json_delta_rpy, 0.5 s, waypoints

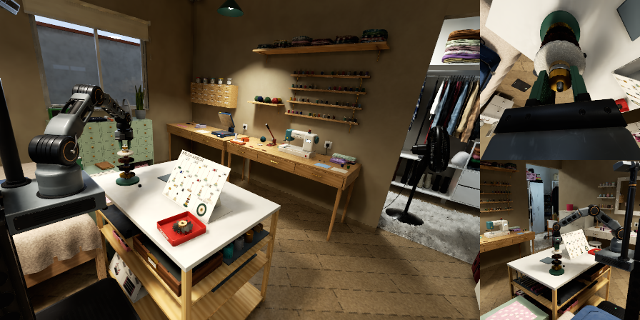R 454 394 1024, 0 0 -100, 84 -54 0, 35. Base. Camera -70 -1037 1428, 72 62 -31, 67 -74 8

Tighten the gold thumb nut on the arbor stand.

{"arm": {"position": {"x": 0.5, "y": -0.6, "z": 1.0}, "rotation": {"roll": 0.0, "pitch": 0.0, "yaw": -0.4}, "grip": 0.53}}
